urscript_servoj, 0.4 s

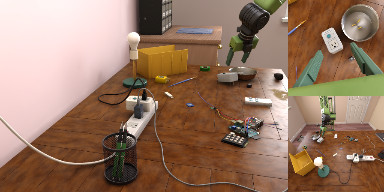R joints -8 44 98 -44 39 100, 932 16 115, 19 -41 -89, -85 -53 6, 74. Torso joints 576. Base. Camera 1013 1362 453, 24 -90 -37, -97 -26 -2
servoj([-0.1384, 0.7654, 1.7053, -0.7657, 0.6766, 1.7458])
rq_move(74)
set_torso([0.576])
set_base([0.000, 0.000, 0.0000])

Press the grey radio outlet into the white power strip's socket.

servoj([-0.1174, 0.7485, 1.7861, -0.8426, 0.4824, 1.6619])
set_base([0.000, 0.000, 0.0001])
